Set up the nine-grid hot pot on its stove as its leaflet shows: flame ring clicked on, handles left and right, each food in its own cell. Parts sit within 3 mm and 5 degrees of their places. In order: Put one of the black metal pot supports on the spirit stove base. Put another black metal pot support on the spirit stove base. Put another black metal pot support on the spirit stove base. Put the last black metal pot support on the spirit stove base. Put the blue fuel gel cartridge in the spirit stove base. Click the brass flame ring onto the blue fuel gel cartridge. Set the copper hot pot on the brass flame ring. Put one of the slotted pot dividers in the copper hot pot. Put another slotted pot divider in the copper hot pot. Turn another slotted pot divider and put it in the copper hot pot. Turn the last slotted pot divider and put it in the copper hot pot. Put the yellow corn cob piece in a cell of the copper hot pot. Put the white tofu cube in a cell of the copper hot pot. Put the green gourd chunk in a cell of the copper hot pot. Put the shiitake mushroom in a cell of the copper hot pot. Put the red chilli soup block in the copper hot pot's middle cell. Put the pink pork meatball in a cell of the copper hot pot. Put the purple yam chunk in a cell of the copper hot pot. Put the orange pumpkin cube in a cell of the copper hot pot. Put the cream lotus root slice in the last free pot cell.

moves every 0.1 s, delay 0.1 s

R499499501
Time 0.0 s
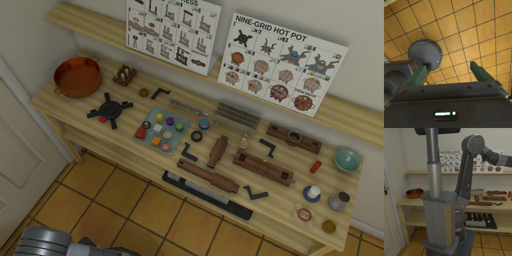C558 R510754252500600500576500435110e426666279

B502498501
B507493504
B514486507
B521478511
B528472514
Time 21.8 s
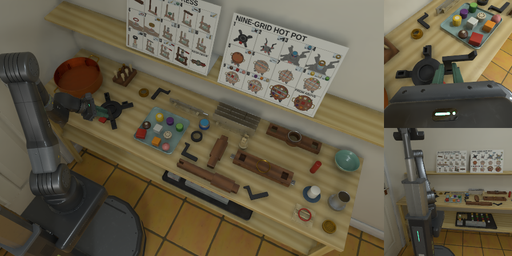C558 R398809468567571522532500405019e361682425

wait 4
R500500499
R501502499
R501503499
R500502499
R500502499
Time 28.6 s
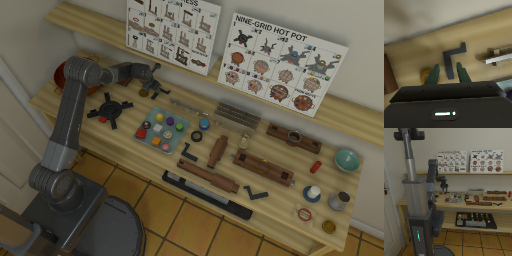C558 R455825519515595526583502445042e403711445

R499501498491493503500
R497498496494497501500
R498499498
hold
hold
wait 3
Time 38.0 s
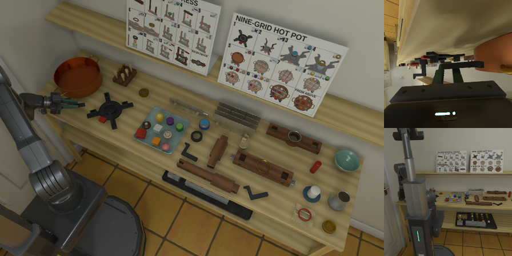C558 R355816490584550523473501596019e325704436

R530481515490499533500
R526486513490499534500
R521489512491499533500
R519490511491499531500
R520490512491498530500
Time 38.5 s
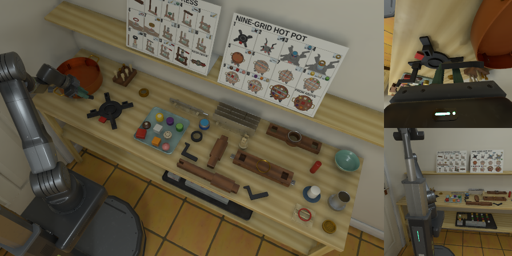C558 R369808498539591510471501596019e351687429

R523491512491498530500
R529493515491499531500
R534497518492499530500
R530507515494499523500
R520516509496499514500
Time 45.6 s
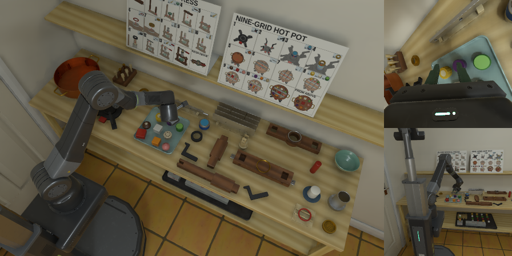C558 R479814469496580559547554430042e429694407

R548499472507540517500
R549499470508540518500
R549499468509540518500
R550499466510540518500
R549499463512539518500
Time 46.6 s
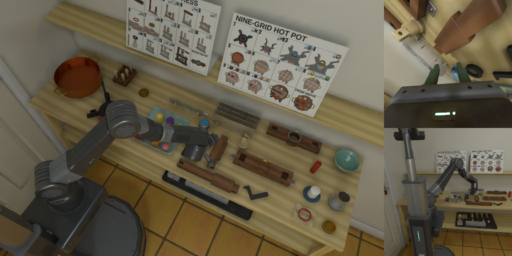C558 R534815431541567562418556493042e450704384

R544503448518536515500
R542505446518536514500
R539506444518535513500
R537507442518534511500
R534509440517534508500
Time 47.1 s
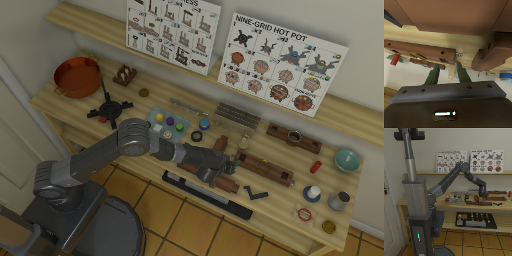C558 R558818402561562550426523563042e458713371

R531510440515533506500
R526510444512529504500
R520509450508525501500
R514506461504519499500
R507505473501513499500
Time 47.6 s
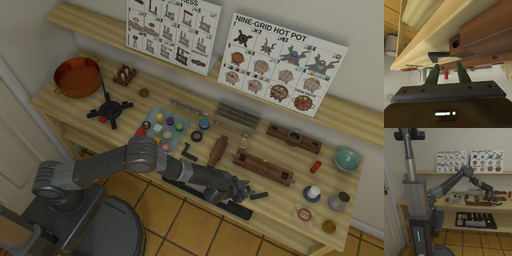C558 R572824372577558526468499595042e463720363

R503501486499507499500
R500500496499503499500
hold
hold
hold
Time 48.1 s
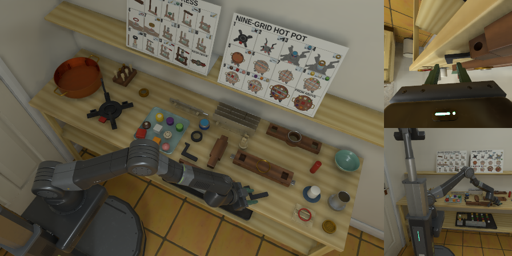C558 R574825367580557519477500597042e463721363

hold
R498499501
hold
R498498501
hold
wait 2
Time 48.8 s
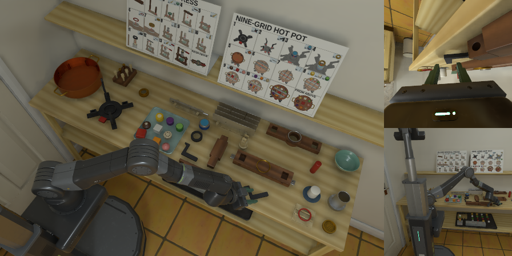C558 R574825367580557519477500597042e463721363

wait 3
R505505502
R511511505500499500500
R513512505
R511507504
R506503502
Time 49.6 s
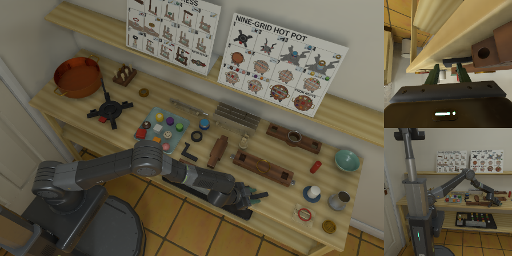C558 R579829369579558520476500597042e466727365

hold
hold
R499499500500500500460
R499499500500500500460
R499499500500500500460
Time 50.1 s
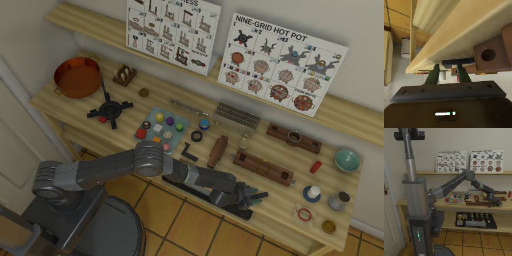C558 R580830369579558520476500597042e467728365

hold
R498499500500500499470
hold
R499499500500500500500
hold
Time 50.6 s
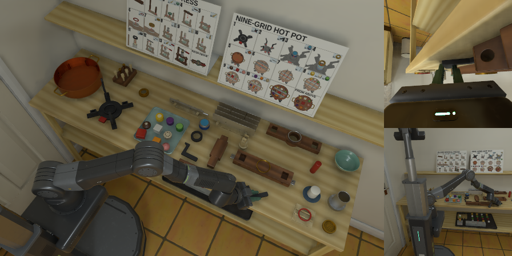C558 R579830369579558520476500597019e467728365

R499499500
hold
hold
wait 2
R499491500
R499483500
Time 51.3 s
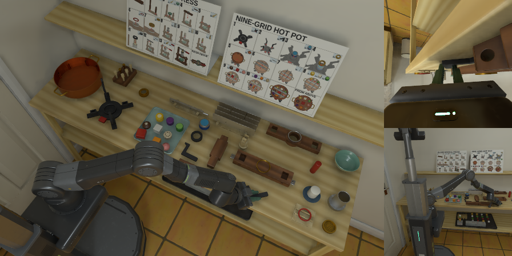C558 R579829369579558520476500597019e466727365

R499476500
R499475499
R499478499
R499482500
R499490500
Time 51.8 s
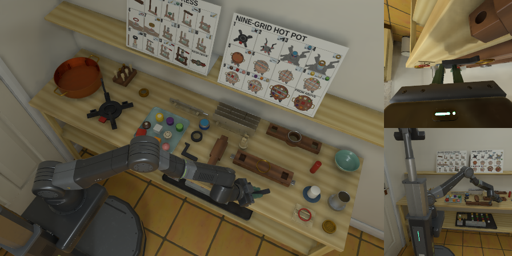C558 R579818369579558520476500597019e463721366

hold
hold
hold
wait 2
B500505500
B500517500
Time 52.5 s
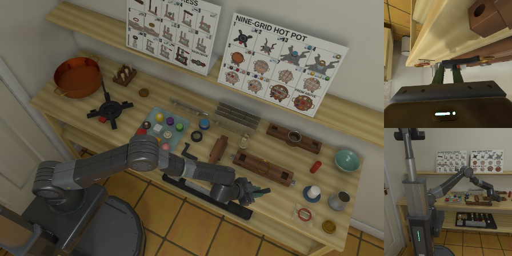C558 R579818370579558520476500597019e462720367

B500532499
B499544499
B499550499
B499548499
B500539499
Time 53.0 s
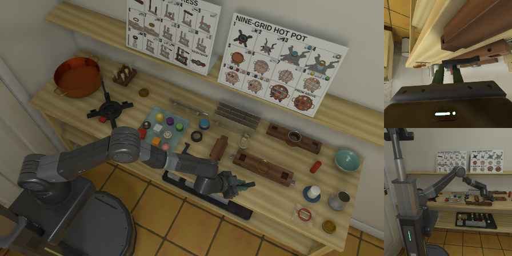C558 R559817379580557519476500597019e442720376

B500524499
hold
hold
hold
hold
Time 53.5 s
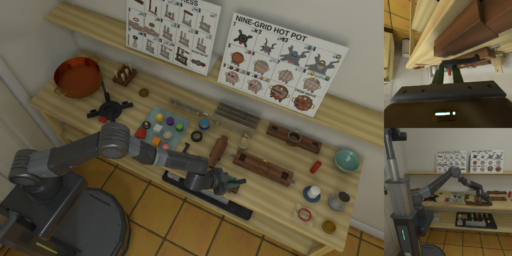C558 R554818380579558519476500597019e437721378

hold
R498497500
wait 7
R499498499
hold
hold
hold
R497489503500499501500
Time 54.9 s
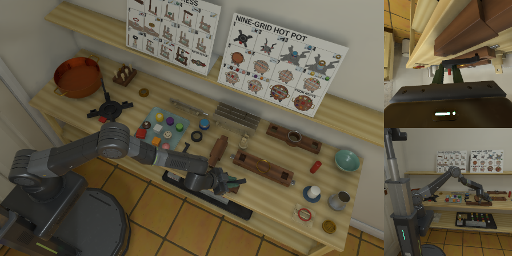C558 R554817380579558519476500597019e437720378

R494481510500497502500
R486482525500492505500
R477489541499488509500
R469492552497484511500
R464495557495483511500
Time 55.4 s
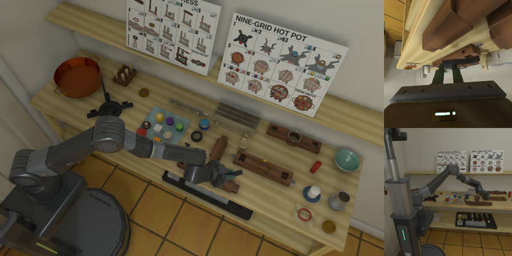C558 R547811394570565529463498593019e432712385

R461497558495482510500
R459498558495482509500
R456499555494482508500
R454500554494482508500
R452500552494482509500
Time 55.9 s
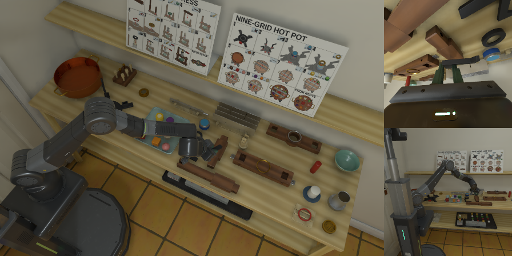C558 R525810424546580540435499576019e424704398

R450500549494482509500
R448500547493483508500
R446500545493483507500
R444499542493483507500
R442498539493483508500
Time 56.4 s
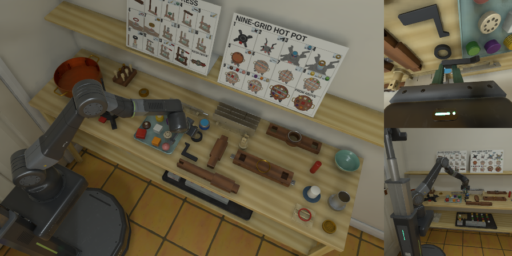C558 R498811450520590539415496552019e413698411

R440498536492483508500
R440498533491483508500
R438498530490483507500
R437496528490483507500
R435495524489484507500
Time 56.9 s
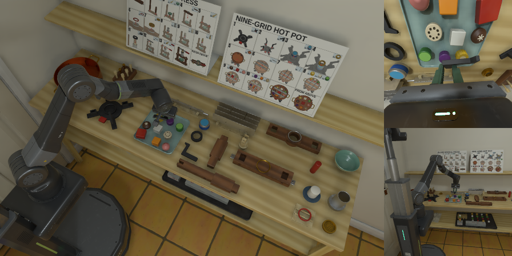C558 R465810468497597526403490524019e400694423

R435495521487484506500
R434494518486485505500
R433493515486485505500
R434491512485486503500
R435490510484486501500
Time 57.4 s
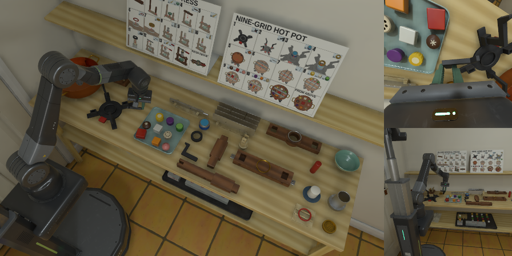C558 R430808478484599498401484499019e383690434

R435489507482487499500
R435489505482488497500
R436489504482488494500
R437490502482488492500
R439495501483489489500
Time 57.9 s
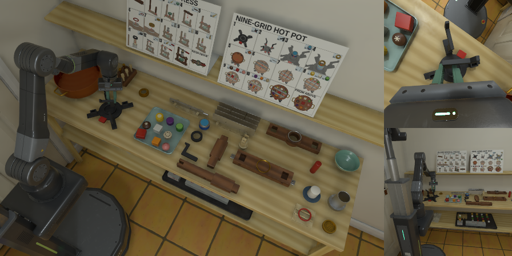C558 R392802481498592460403488479019e360688443

R444502501485490487500
R457512501489492489500
R473520501493495493500
R487520501497498497500
R496515500
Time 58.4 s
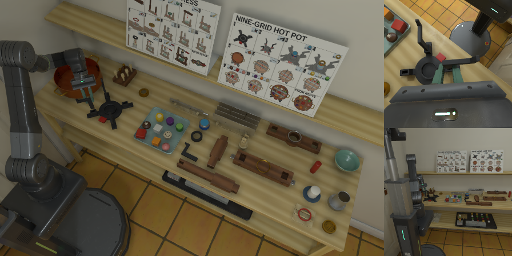C558 R373808482518582445405500468019e344695452

R500507499
R500501499500500500500
R500499499
hold
hold
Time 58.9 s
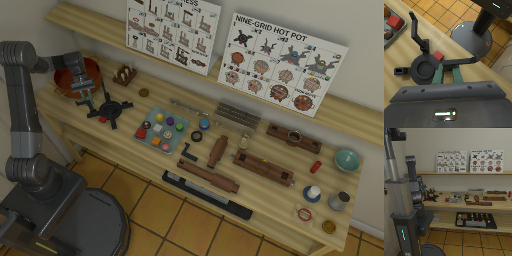C558 R372811482519582445405500468019e344696453

hold
R501499499
R502499498
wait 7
R500500499
R500501499
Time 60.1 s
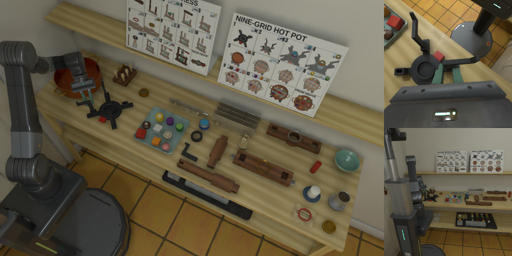C558 R373811482519582445405500468019e344696453

R500502499
R500503499
R500503499
hold
hold
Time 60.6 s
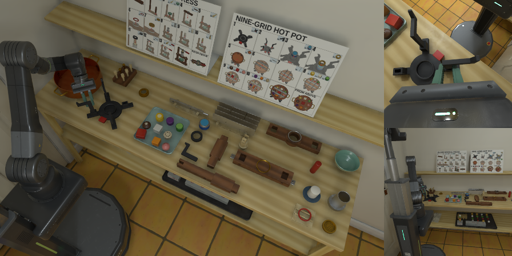C558 R372813482519582445405500468019e344697454

hold
R500504499
R500510499
R500512499
R500510499
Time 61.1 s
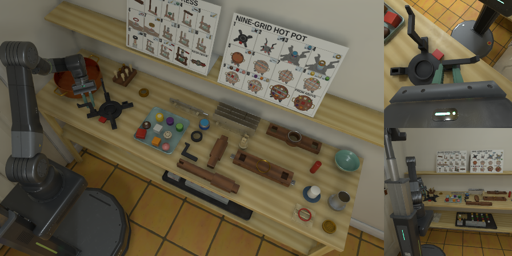C558 R372816482519582445405500468019e344699456

hold
R500501499
hold
hold
R500501498500500500517
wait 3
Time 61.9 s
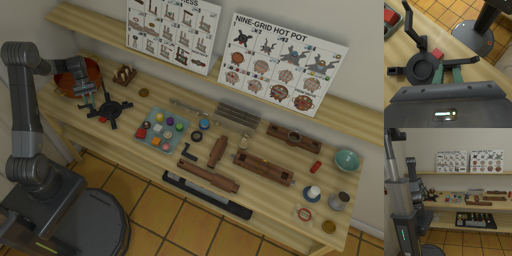C558 R372818482519581445405500468019e344700457

hold
R501499499
hold
hold
hold
R498490506
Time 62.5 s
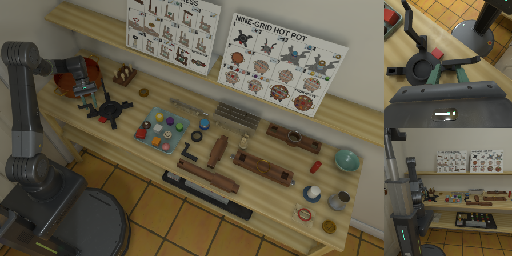C558 R373818482519581445405500468036e344700457

R496481513501500500506
R496475517500498501500
R501473515499495502500
R518474505499490504500
R536477492499486505500
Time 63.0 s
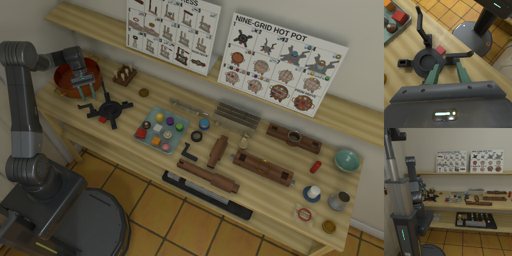C558 R374806489521582446408497460042e344696454

R549486479497481507500
R554494471495476508500
R556498467493470510500
R555499467491465511500
R551499469488462512500
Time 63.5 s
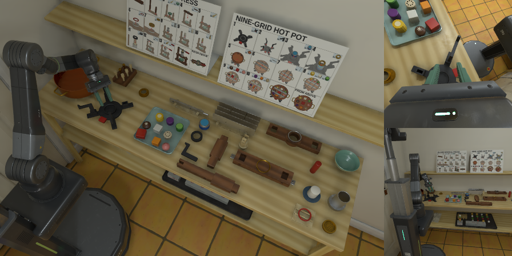C558 R403802475532581450439477424042e356690445

R547499472485461513500
R543499475484461513500
R540499477483461513500
R537499478481462513500
R535499479480463513500
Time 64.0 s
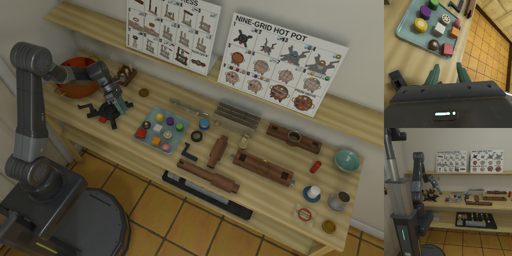C558 R428802461548575455517442421042e366687439

R534499480479464514500
R533499480478464514500
R533500480477464514500
R533500480476465514500
R533502480476466514500
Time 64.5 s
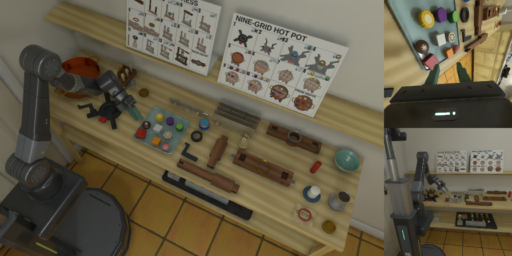C558 R444802452556572458567431473042e376687434

R534504480476466514500
R536507478475466515500
R538509476475467515500
R542513475475467515500
R545517473476468515500
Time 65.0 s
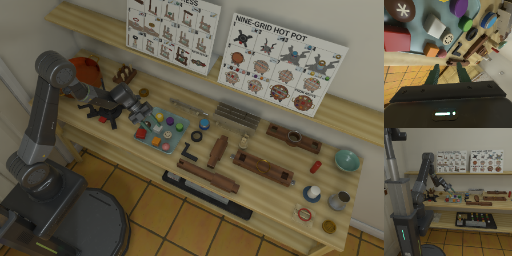C558 R465806440561570462577458548042e391691429

R547522471478471513500
R547525471481475511500
R542526474485480509500
R536524478489485507500
R526519484493490505500
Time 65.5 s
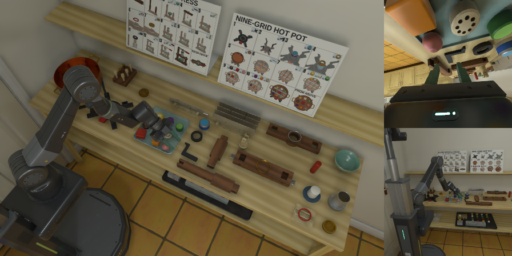C558 R489820426562571465553495585042e411702421

R517512489495493503500
R508505495
R502501498
hold
hold
hold
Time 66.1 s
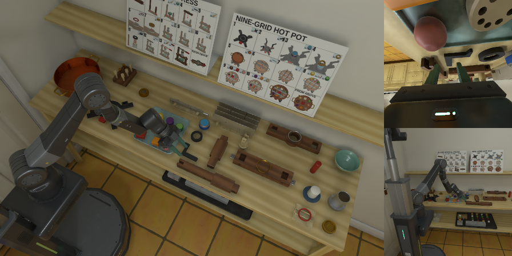C558 R494824423562571466548500588042e415705419

hold
R498498500
hold
R498499500
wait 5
R505506497
R512513495
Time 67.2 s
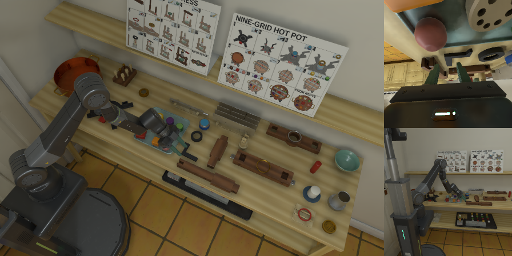C558 R493824423562571466548500588042e416706419

R513514494
R509511494
R505505497
R501501499
hold
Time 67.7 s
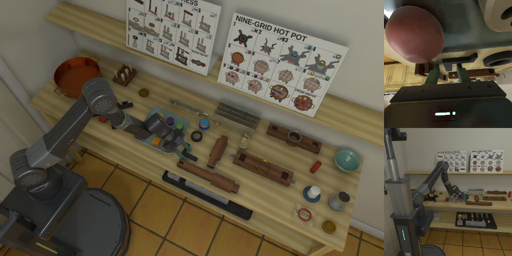C558 R499830421562571466548500588042e421711418

R499498499500500500460
R499499499500500500460
R499499499500500499460
R498499500500500499468
R499499500500500500500
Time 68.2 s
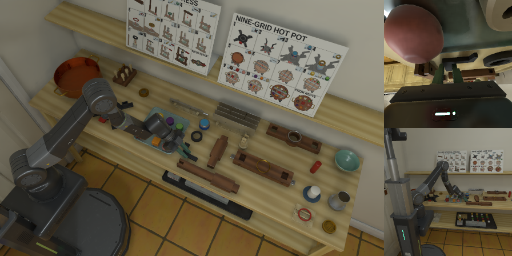C558 R499830421562570466548500588019e421711418

hold
hold
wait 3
R498488500
R496477502501500501500
R489468508504502503500
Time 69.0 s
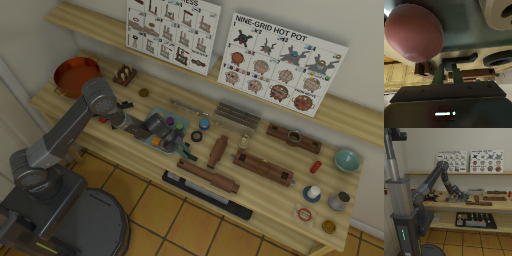C558 R499827421562571466548500588019e418707418

R480466515506503504500
R467468526509504507500
R458474534512506510500
R455482537514507512500
R456488536516508514500
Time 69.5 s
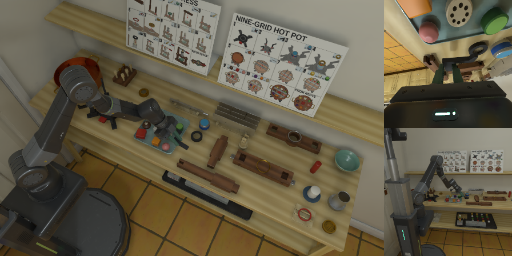C558 R484812433550583475555493583019e401693421

R458491534518509515500
R459493534519509516500
R459493534521509518500
R459492535522510519500
R457491537524511520500
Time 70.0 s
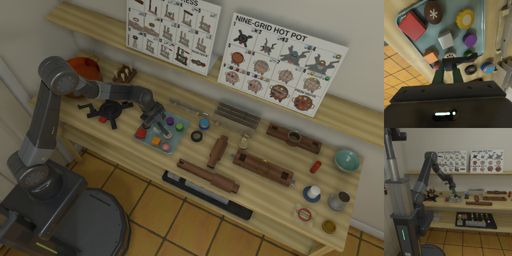C558 R462808451521598501571485569019e390685420

R455490539525512521500
R453487542526512522500
R450486545526511522500
R449486546524510520500
R449488545521509517500
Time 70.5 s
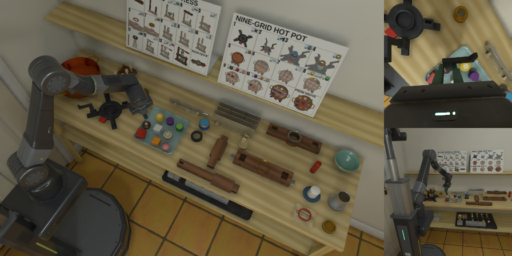C558 R437802474489589543589489545019e387682416

R450496542516508514500
R455504538513506511500
R467513528509504508500
R479518516506502505500
R489518507503501503500
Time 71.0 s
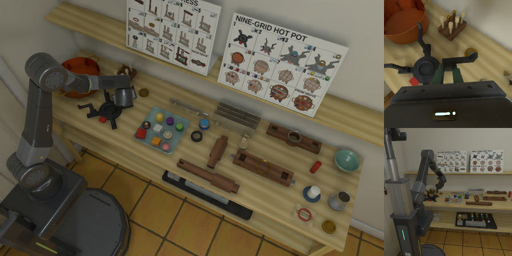C558 R415804493478573565594499533019e386684423

R496515502502501501500
R499508500
hold
hold
hold
hold
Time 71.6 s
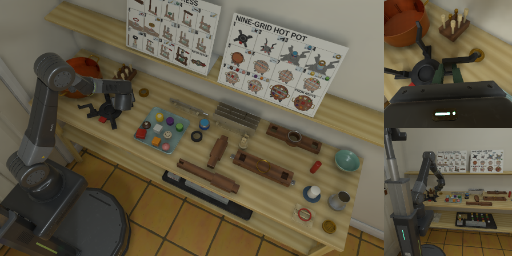C558 R413810494478571567595499532019e388687425

hold
R499500499
hold
R499501500
R500502500
R500503499
R499503499
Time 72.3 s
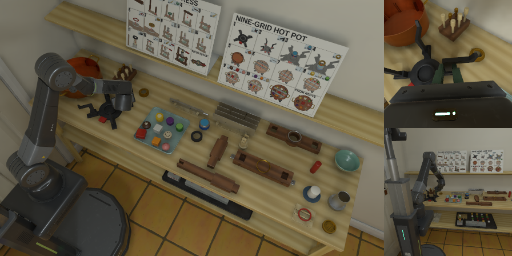C558 R413811494478571567595499532019e389688425

hold
hold
hold
R499504499
R499510499
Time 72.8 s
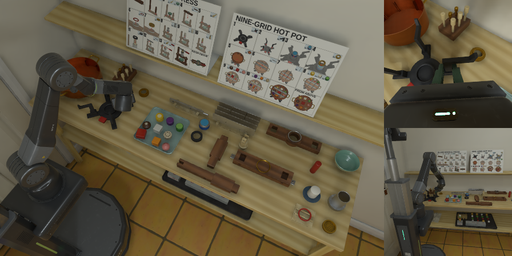C558 R413812494478571567595499532019e390688426

R500512499
R499509500
R499505499
R499501499
hold
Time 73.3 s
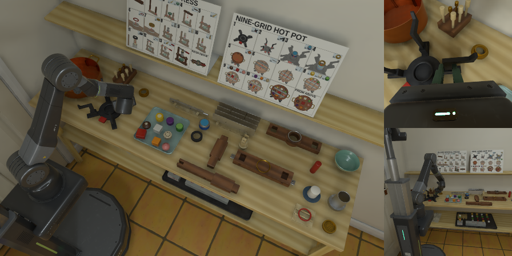C558 R413817494478571567595500532019e392691428

hold
R499500500500500500517
hold
hold
hold
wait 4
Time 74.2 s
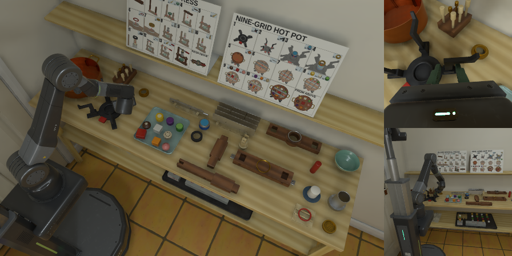C558 R413817494477571567595500532036e392691428

R502491491
R506484482500500500535
R510479476499501500500
R517480475498502500500
R532483474497505500500
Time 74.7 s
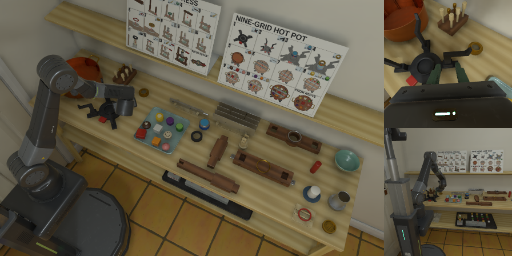C558 R418809485478571567595500531049e391686420

R548488474496508501500
R558495477494511501500
R563500481492514501500
R565505485491518501500
R566507486489521500500
